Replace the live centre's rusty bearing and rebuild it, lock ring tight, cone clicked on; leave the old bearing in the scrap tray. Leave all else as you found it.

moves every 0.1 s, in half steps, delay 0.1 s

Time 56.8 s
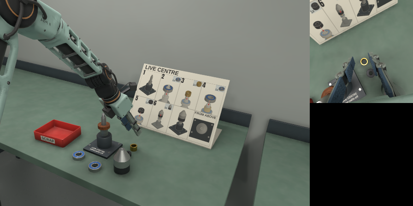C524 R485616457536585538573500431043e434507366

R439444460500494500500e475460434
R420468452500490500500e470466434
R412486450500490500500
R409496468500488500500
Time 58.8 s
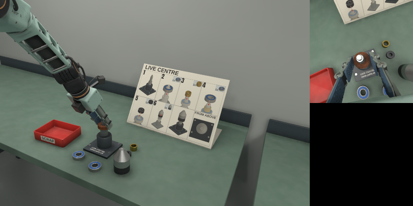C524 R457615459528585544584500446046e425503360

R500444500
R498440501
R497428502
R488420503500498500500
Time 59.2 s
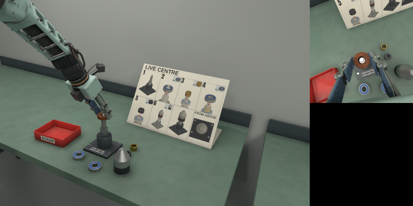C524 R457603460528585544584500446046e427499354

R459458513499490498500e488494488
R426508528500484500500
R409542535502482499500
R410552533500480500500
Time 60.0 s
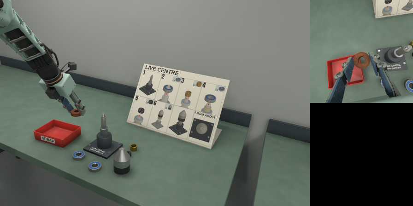C524 R426609471518585549594499467046e420503361

R417548528500482500500
R427546525502484499500e467532531
R452538517503488501500e474524523
R477530509501494502500
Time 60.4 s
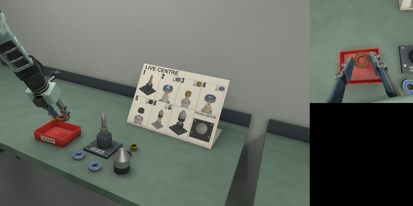C524 R409620477512585551598499479046e414510369

R492516502
hold
hold
hold
R495516496500498500500
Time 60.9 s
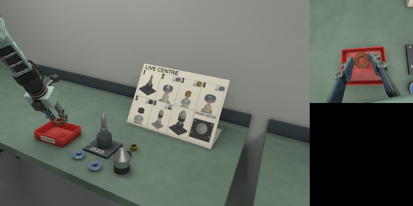C524 R407623477510585551598500480046e412513371

R491536493
R492550495
R496550498
R499542498
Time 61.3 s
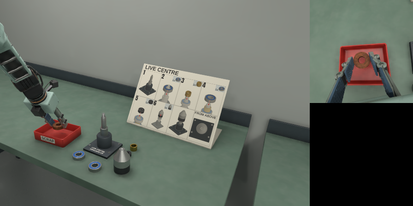C524 R406629477510585551598500481046e410515373

R501530497
R500520500
R500516500
R500508500
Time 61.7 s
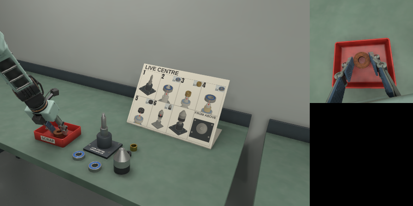C524 R406637476510585551598500481046e407519376

hold
hold
R500500500
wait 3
R500500500500500500512
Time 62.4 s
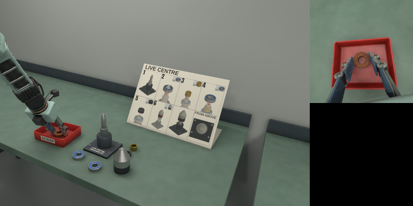C524 R406637477510585551598500481046e407519376

hold
hold
hold
R500490500
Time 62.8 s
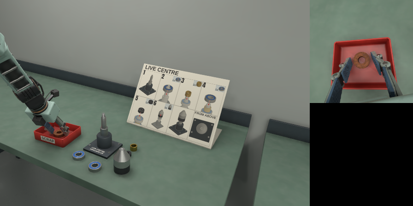C524 R406637477510585551598500481058e407519376

R502468496
R512448486500502500513
R532438464500508500500
R552446446498512501500
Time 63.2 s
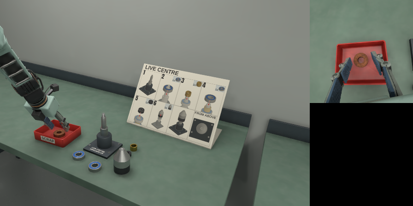C524 R408629474511585552598500480063e409515373

R567472432497516499500
R574496426497518499500
R573506424497518502500
R575506423497520502500
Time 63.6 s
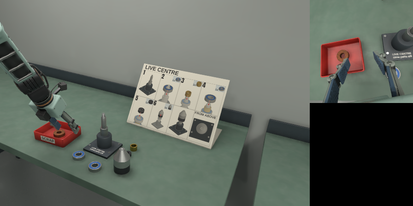C524 R422624459516586549595500469071e413505362

R577506422497520499500
R574508421497518499500
R576508420497518499500
R574506426496518500500e501486471
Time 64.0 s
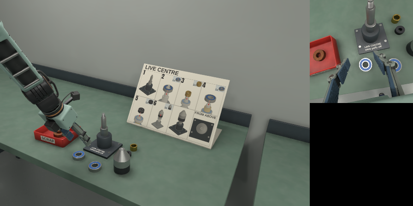C524 R439626442522586546590501456071e415500354

R567506430496518500500e502488476
R556508441497516499500e504492484
R538514461499510498500e499498498
R520516479e492504507
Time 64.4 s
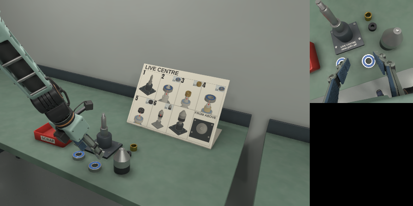C524 R452627428526587541584501445071e416497348

R508510493497502499500e492504507
Re497502502
hold
hold
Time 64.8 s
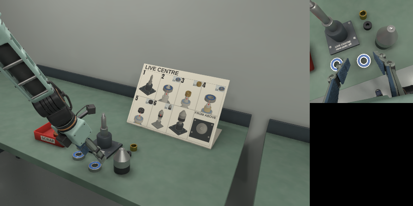C524 R454629426527587540583500444071e415498349

R502514499500502500494
R503530498
R504536500
R503530501
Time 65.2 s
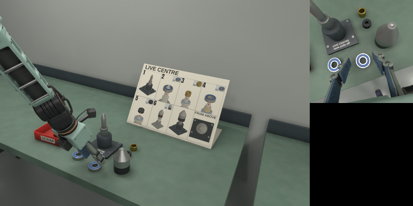C524 R454633426528588540583500444065e413500352

R502524499
R499518498500500500469
R500510500
R500506500
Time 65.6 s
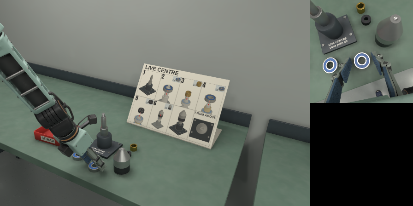C524 R454638426528587540582500443054e410503357

hold
hold
R498474501
R498444501
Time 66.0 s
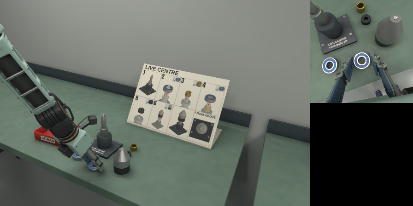C524 R454638426528588540582499443046e410503358

R500416507
R502402520
R503400533
R505404548
